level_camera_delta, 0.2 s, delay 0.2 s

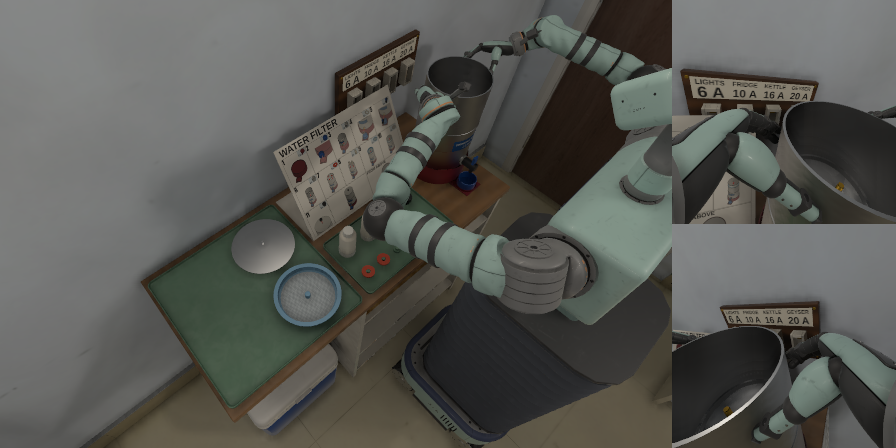R 398 747 1027, -58 58 -57, -70 2 72, 79, tips 7 -7 103, 16 87 105, 3 81 105. L 280 749 911, 59 57 57, 70 -2 -71, 81, tips 10 12 102, 16 -89 104, 3 -84 106. Base. Camera 1870, 0 83 55, 100 0 0

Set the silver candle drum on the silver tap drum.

R507500505500500500501t506499501i502501500m500507501 L494500493500500499500t500500500i500499500m500499500 B500500500
